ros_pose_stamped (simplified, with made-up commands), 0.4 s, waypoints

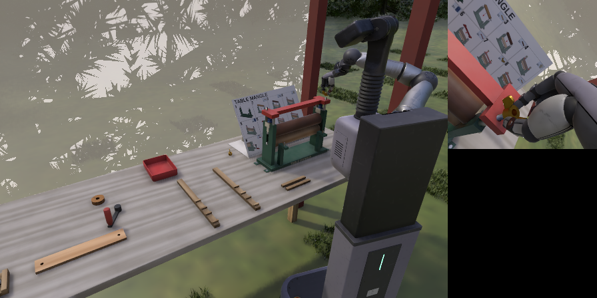R 485 -136 312, 0 0 -100, 96 26 0, 7, tips 13 25 104, 14 52 106, 6 37 55, -9 35 49. Base. Camera -744 688 771, 85 -22 -47, -26 -96 -3
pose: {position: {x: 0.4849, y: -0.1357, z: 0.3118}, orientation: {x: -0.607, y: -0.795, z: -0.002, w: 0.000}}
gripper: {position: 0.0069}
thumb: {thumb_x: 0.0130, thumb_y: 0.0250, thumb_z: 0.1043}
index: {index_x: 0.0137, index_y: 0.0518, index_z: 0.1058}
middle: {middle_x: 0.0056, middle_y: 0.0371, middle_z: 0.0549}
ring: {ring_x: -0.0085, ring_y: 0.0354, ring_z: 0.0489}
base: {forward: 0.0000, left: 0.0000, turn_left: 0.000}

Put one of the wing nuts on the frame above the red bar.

pose: {position: {x: 0.4855, y: -0.1359, z: 0.3086}, orientation: {x: -0.607, y: -0.795, z: -0.004, w: -0.001}}
gripper: {position: 0.0000}
thumb: {thumb_x: 0.0131, thumb_y: 0.0305, thumb_z: 0.1030}
index: {index_x: 0.0143, index_y: 0.0460, index_z: 0.1043}
middle: {middle_x: 0.0056, middle_y: 0.0373, middle_z: 0.0558}
ring: {ring_x: -0.0086, ring_y: 0.0353, ring_z: 0.0493}
base: {forward: -0.0001, left: 0.0001, turn_left: 0.000}
